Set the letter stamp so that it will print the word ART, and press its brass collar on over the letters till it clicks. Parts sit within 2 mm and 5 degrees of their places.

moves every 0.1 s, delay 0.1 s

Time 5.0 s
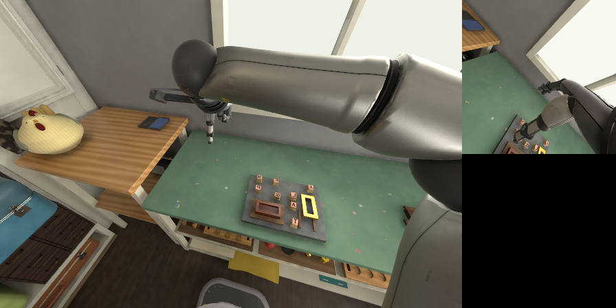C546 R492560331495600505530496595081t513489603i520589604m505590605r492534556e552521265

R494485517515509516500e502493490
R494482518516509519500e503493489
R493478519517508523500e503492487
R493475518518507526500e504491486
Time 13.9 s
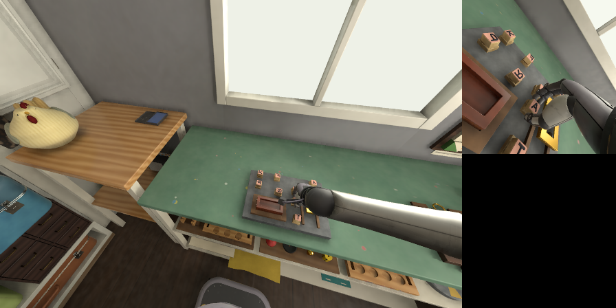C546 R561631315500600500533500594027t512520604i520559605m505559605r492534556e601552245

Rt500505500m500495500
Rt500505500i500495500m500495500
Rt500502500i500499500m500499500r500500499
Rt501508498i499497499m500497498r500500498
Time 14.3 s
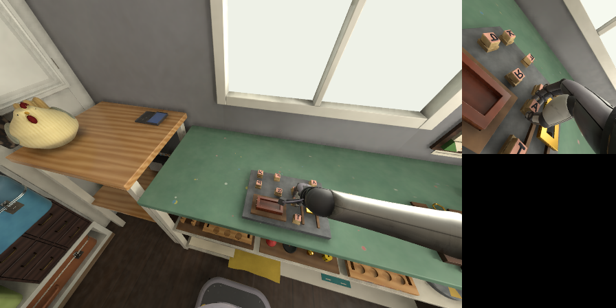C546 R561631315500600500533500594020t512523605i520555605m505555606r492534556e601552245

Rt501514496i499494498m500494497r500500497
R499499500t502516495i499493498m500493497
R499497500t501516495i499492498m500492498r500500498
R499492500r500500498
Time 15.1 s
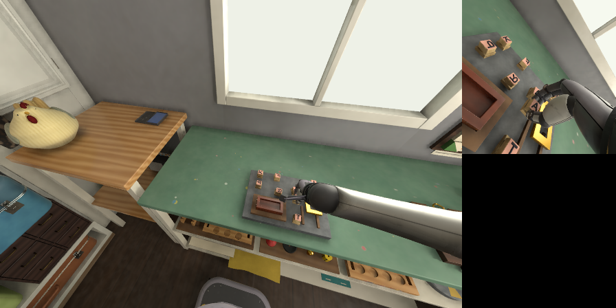C546 R562625315500600500534500594017t513525604i520555605m505554605r492534551e602551243

R498483500
hold
Rr500501498
hold
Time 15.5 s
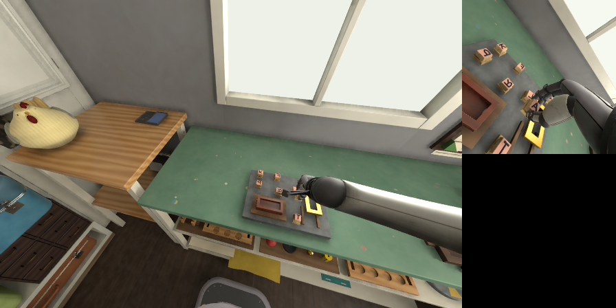C546 R561620315500600500533500594017t513525604i520555605m505554605r492534549e602549240

hold
R491500497500498500500
R481500494500497500500r500501499
R465500489500495500500
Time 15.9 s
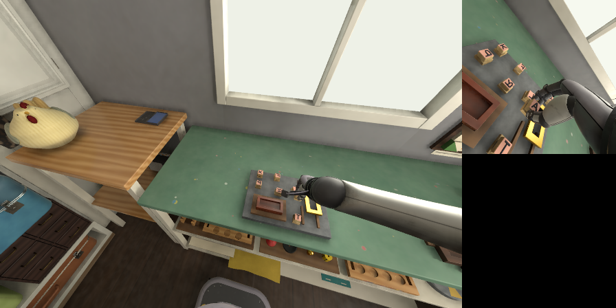C546 R560620314500600500532500595017t513525604i520555605m505554605r492535548e601548241

R455501487500494500500
R454503486500494500500
R462505489500495500500
R476505493
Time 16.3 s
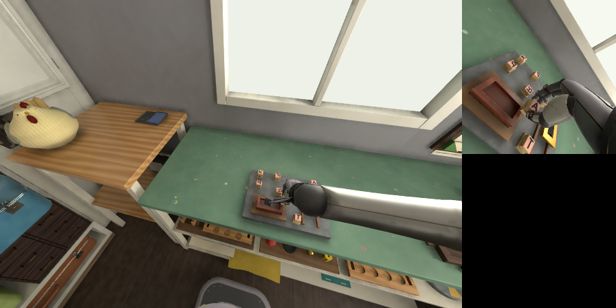C546 R546621310501600500526500596017t513525604i520555605m505554605r492536547e597545247

R487505496
R494503498
R497502499
R498501499
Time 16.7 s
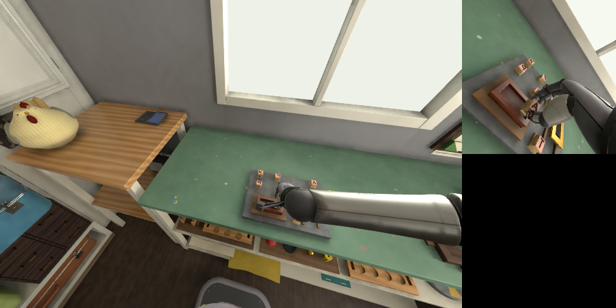C546 R542622309500600500525500597017t513525604i520555605m505554605r492536547e595544252

hold
hold
R499500500
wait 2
R499500500
R499501500500499500500
R499503500
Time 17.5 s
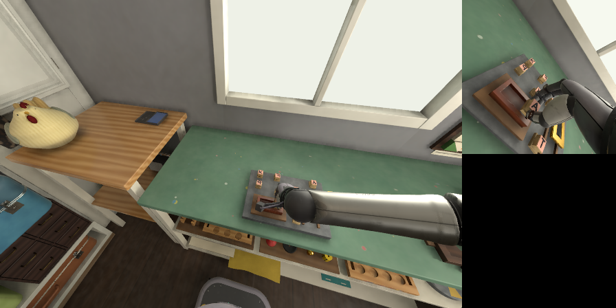C546 R542623309500600500525500597017t513525604i520555605m505554605r492536547e595544252

R499505501501499500500
R499506500
R499507500
R500507500
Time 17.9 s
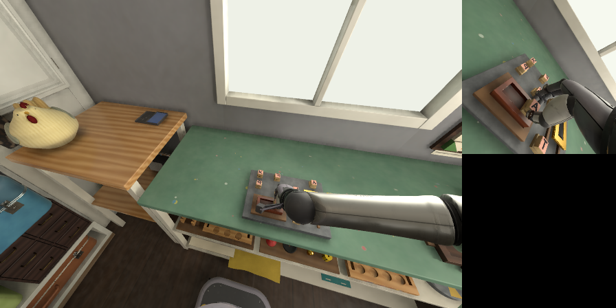C546 R542624309500600501524499597017t513525604i520555605m505554605r492536547e595545253

R500507500
hold
hold
Rt500516495m500493498
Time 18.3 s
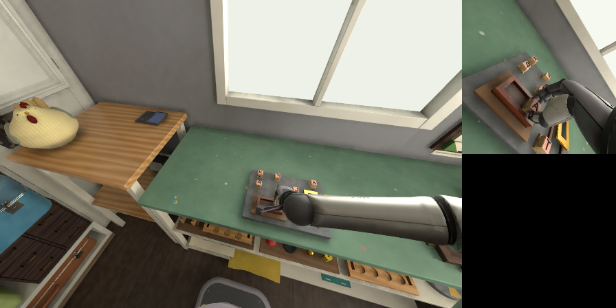C546 R542627309500600501524499597017t513525604i520554605m505554605r492536547e595546254

hold
hold
Rt500512496i500494498m500494497
Rt500505499i500498499m500498499
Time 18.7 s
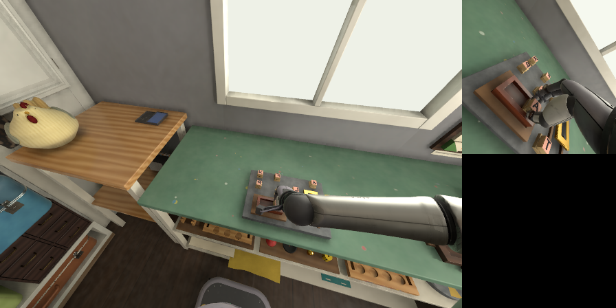C546 R542627309500600501524499597017t512525604i520555605m505555605r492536547e595546254

Rt500499500i500501500m500501500
Rt500498500i499502500m500502500
Rt500497500i500503500m500503500
Rt500496500i500504500m500504500
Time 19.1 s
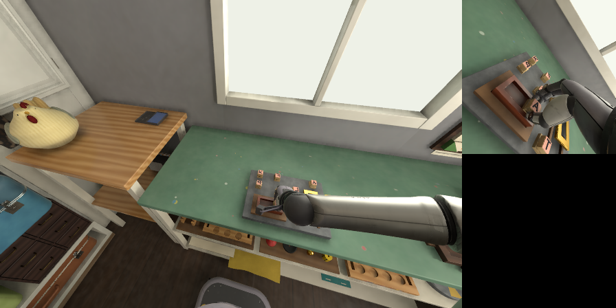C546 R542627309500600501524499597021t512523604i519556605m505556605r492536547e595546254

Ri500503500
Rt500496500
hold
R499498500
R499495500
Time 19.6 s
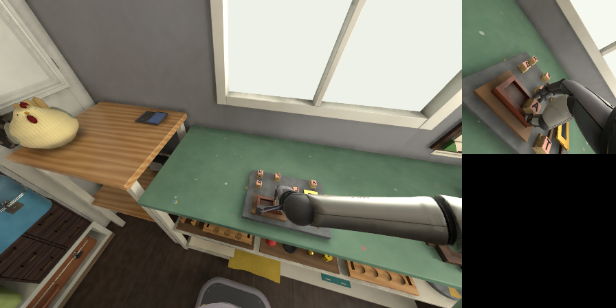C546 R542627309500600501524499597028t512519604i519560605m505560605r492536547e595546254

R499490500
R499485500500502500500m500501500r500499504
R500482502500510500500t501500500i500501500
R501483505500521500500t501499500i500502500m500501500r500499504
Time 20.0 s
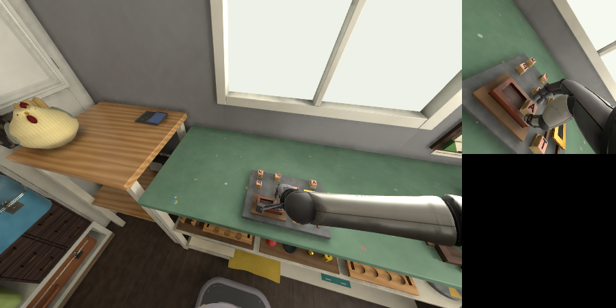C546 R542623309500600500525500597029t512518604i519560605m505560605r492535549e595545252

R502487509499534500500m500501500r500499505e479490523
R504493513499545500500t500498500m500501500e471491532
R504497514500552500500m500501500r500499504e466496537
R504498515500555499500i500501500m500502500r500500502e465499537
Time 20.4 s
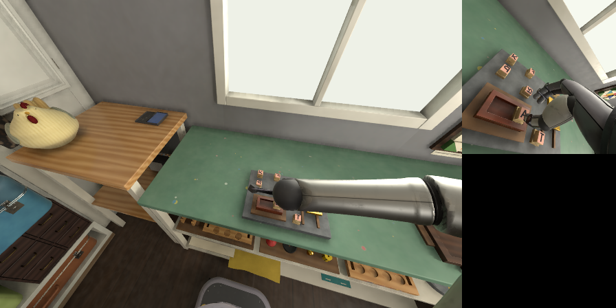C546 R544620312500600500561501579032t513517604i520562605m505562605r492534554e589542258

R504498515500556499500m500501500e466504535
R504498515500556499500t500499500i500502500m500501500e469507531
R504498515500556499500m500501500e472510527
R504498514500555500500t500498500e472509524
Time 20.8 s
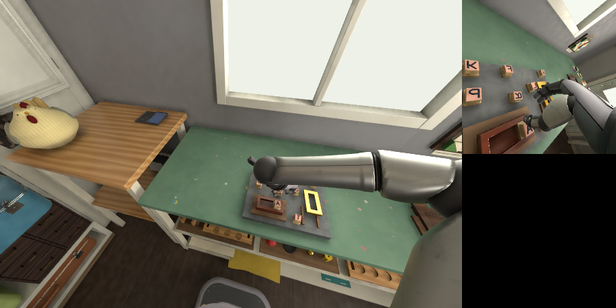C546 R546619318500600500597500525034t512516604i520563605m505563605r492534556e578542270

R505502515500548500500e474507520
R505506516500538500500e475504516
R505509514500524499500e481504512
R503510510501513499500
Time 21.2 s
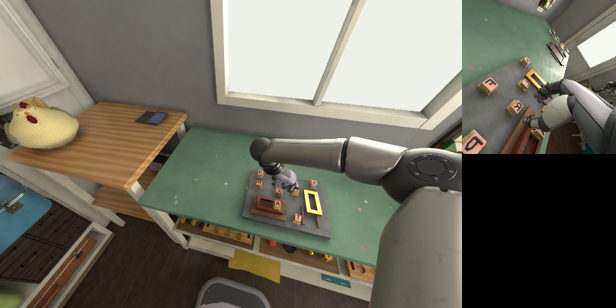C546 R548620323500600499596500471037t512515604i520564605m505564605r492534556e569545277

R502507505
R500504502
hold
hold
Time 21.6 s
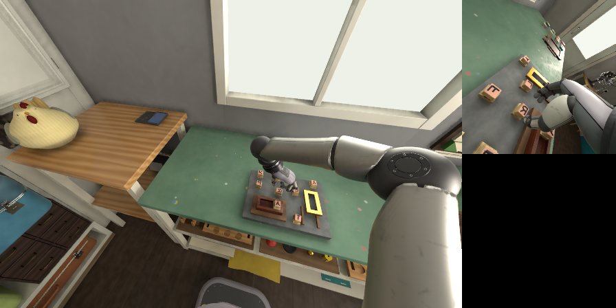C546 R548623325500600500593500464037t512514604i520564605m505564605r492534556e566546280

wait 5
R500499499
hold
hold
hold
R499504499t500503500i500497500m500498499
R499508499t501504500i500499500
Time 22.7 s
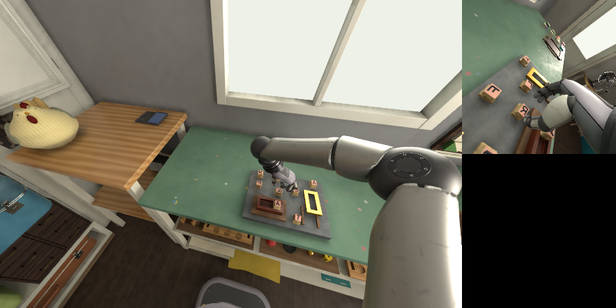C546 R549623325500600500593500464037t512514604i520564605m505564605r492534556e566546280

R499516499499500501500t500503500i500498500m500497500
R500520499t500503500m500499500
R500520499t501509498i500495499m500496499r500500498
R499515499t500501500i501500500m500499500r500500499
